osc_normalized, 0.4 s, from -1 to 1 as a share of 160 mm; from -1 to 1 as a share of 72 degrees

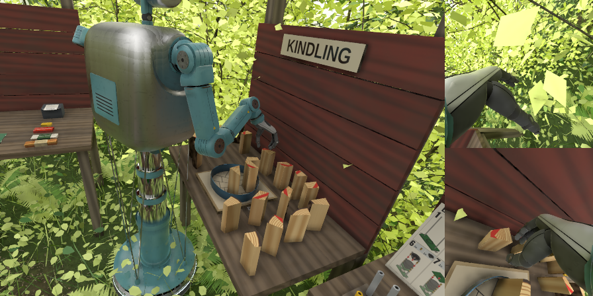R 406 -348 978, -1 1 -100, 67 -75 -1, 38, tips 15 20 125, 21 73 125, 4 73 126. L 361 501 1034, 0 0 -100, -88 -48 0, 96, tips 15 12 123, 21 -106 124, 4 -106 125. Base. Camera -546 -843 1487, 70 55 -46, 65 -76 8

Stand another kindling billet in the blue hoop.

[0.215, 0.002, -0.058, -0.004, -0.005, -0.454, 0.20, 0.000, 0.000, 0.000, 0.000, 0.000, 0.000, 0.000, 0.000, 0.000, 0.000, 0.000, 0.000, 0.000, 0.000, 0.000, -1.00, 0.000, 0.000, 0.000, 0.000, 0.000, 0.000, 0.000, 0.000, 0.000, 0.000, 0.000, 0.000]
